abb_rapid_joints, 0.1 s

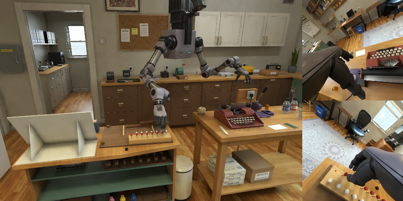R joints -3 42 76 26 -43 30, 436 -623 963, 0 1 -100, 86 -50 0, 18, tips 15 31 124, 22 63 125, 5 63 125, -11 40 66, -27 38 59. L joints 6 21 119 18 -86 10, 489 350 1126, 0 0 -100, -100 0 0, 96, tips 15 12 123, 26 -105 124, 5 -106 125, -16 -106 122, -40 -102 103. Torso joints 666. Base. Camera 1217 -1373 1478, -73 61 -30, 64 76 -1
T_ROB_R: MoveAbsJ [-3.2,42.3,76.1,26.0,-43.1,30.1], vmax, fine, tool0;
T_ROB_R: g_MoveTo 17.5;
T_ROB_R: Set_thumb [15.2,30.6,124.0];
T_ROB_R: Set_index [21.9,63.0,124.9];
T_ROB_R: Set_middle [5.0,63.2,125.1];
T_ROB_R: Set_ring [-11.3,40.2,65.9];
T_ROB_R: Set_little [-27.1,37.9,59.3];
T_ROB_L: MoveAbsJ [5.7,21.3,118.8,18.0,-85.8,10.1], vmax, fine, tool0;
T_ROB_L: g_MoveTo 96.0;
T_ROB_L: Set_thumb [15.0,12.0,123.1];
T_ROB_L: Set_index [25.9,-105.4,124.4];
T_ROB_L: Set_middle [5.0,-106.2,125.3];
T_ROB_L: Set_ring [-16.1,-106.4,121.7];
T_ROB_L: Set_little [-39.7,-102.0,103.2];
Set_torso [665.7];
Set_base [0.0,0.0,0.0];

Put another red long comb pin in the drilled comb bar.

T_ROB_R: MoveAbsJ [-1.5,40.5,73.0,25.0,-41.4,28.2], vmax, fine, tool0;
T_ROB_R: g_MoveTo 17.6;
T_ROB_R: Set_thumb [15.2,30.4,124.0];
T_ROB_R: Set_index [21.5,63.1,124.8];
T_ROB_R: Set_ring [-11.4,40.2,66.0];
T_ROB_R: Set_little [-27.1,37.8,59.3];
T_ROB_L: MoveAbsJ [5.7,21.3,118.8,18.1,-85.8,10.2], vmax, fine, tool0;
